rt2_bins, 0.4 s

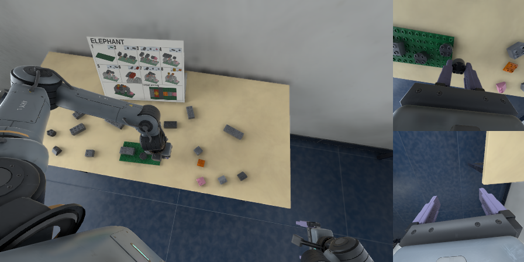R 329 -330 137, 0 1 -100, 84 54 0, 94. L 275 271 63, 0 0 -100, 48 -88 0, 30. Base. Camera 205 34 863, 29 22 -93, 60 -80 0

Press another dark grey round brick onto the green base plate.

0 128 128 128 128 128 128 0 108 146 114 128 129 134 254 128 128 128
